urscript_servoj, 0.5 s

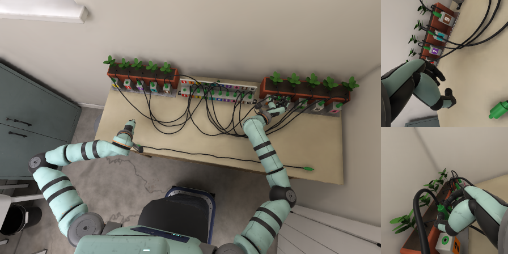R joints 59 48 -45 76 143 89 -39, 726 -383 120, 96 -7 -26, -7 -100 1, 2, tips 16 28 90, 17 49 92, 5 37 53. L joints 73 75 -68 129 76 -109 104, 483 280 73, 2 37 -93, -100 -3 -4, 11, tips 14 -23 91, 15 -56 91, 6 -37 62. Torso joints 217. Base. Camera 311 -139 940, 25 15 -96, 18 -98 -10
servoj([1.0252, 0.8425, -0.7882, 1.3318, 2.4903, 1.5525, -0.6893]) # right
rq_move(248) # right
set_thumb([0.016, 0.028, 0.090]) # right
set_index([0.017, 0.049, 0.092]) # right
set_middle([0.005, 0.037, 0.053]) # right
servoj([1.2763, 1.3166, -1.1923, 2.2589, 1.3329, -1.8961, 1.8103]) # left
rq_move(220) # left
set_thumb([0.014, -0.023, 0.091]) # left
set_index([0.015, -0.056, 0.091]) # left
set_middle([0.006, -0.037, 0.062]) # left
set_torso([0.217])
set_base([0.000, 0.000, 0.0000])

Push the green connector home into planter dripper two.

servoj([1.0423, 0.8159, -0.7878, 1.2958, 2.4931, 1.5752, -0.6961]) # right
rq_move(255) # right
set_thumb([0.018, 0.041, 0.084]) # right
set_index([0.018, 0.036, 0.084]) # right
servoj([1.2758, 1.3166, -1.1922, 2.2582, 1.3323, -1.8948, 1.8093]) # left
set_thumb([0.014, -0.023, 0.090]) # left
set_index([0.014, -0.056, 0.091]) # left
set_middle([0.006, -0.037, 0.063]) # left
